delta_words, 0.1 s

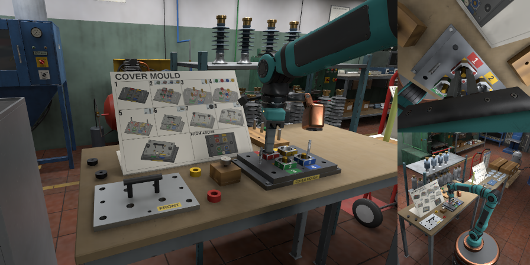R 209 255 682, 0 100 0, 12 0 99, 13. Base. Camera 315, 0 30 95, 100 -1 0

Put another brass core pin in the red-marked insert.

R down 1 tipaway 0 open 11 B500500500
